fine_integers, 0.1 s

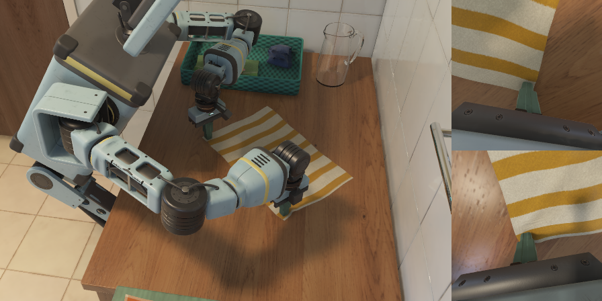R 589 -192 14, 0 1 -100, 71 70 1, 0. L 317 75 13, 1 1 -100, -70 -71 -1, 0. Base. Camera 569 -1006 1021, -13 71 -70, 98 18 0
58872,-19246,1357,-12088,-28994,-147,0,31658,7540,1349,-28956,11912,-126,0,0,0,0

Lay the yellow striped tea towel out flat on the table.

58041,-20206,857,-11841,-29028,-29,0,30253,6374,749,-29106,11705,-32,0,4,-6,0
